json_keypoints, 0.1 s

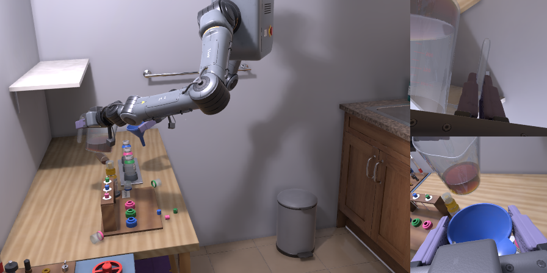R 413 174 229, 55 73 -40, 79 -61 -2, 88. L 515 403 295, 92 -23 -32, 32 91 25, 9. Base. Camera -384 1643 717, 31 -90 -31, -95 -31 -3
{"right": {"points": [346.4, 86.1, 277.4, 370.4, 206.6, 230.4, 455.5, 140.8, 228.2]}, "left": {"points": [405.1, 430.8, 333.1, 520.1, 416.2, 298.9, 510.7, 389.3, 291.5]}, "base": [0.0, 0.0, 0.000]}

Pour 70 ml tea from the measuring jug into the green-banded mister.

{"right": {"points": [371.5, 112.3, 260.4, 390.9, 239.2, 234.5, 479.0, 182.2, 233.9]}, "left": {"points": [400.9, 425.1, 352.7, 517.2, 412.2, 324.3, 511.4, 395.2, 315.4]}, "base": [-0.1, -0.2, 0.000]}
